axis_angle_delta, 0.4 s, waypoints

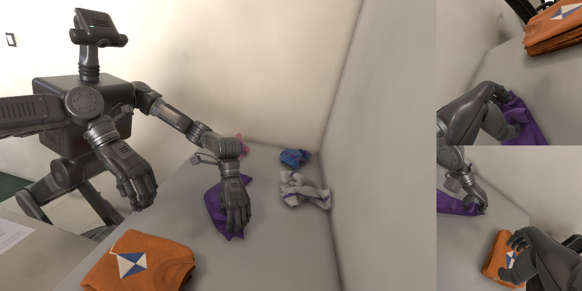R 478 -231 963, 0 0 -100, 100 8 0, 50, tips 15 14 124, 21 79 125, 4 79 125, -12 79 122, -28 81 110. L 636 -32 816, 0 0 -100, -70 72 0, 50, tips 15 -11 124, 21 -75 125, 4 -77 125, -12 -75 122, -28 -77 109. Base. Camera 827 -562 1304, -38 83 -40, 89 45 9

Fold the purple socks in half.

right position: 0.0 0.0 0.0; gripper: 5.0; thumb: 0.0 -0.1 0.0; middle: 0.0 0.0 0.0; ring: 0.0 -0.1 0.0; little: 0.0 0.0 0.0
left position: -0.1 0.2 -0.4; rotation: -0.79 -0.60 -0.10 0.3; gripper: 3.2; thumb: 0.0 -1.0 0.0; index: 0.0 0.6 0.0; middle: 0.0 0.6 0.0; ring: 0.0 0.7 0.0; little: 0.0 0.7 0.0
base: 0.0 0.0 0.0
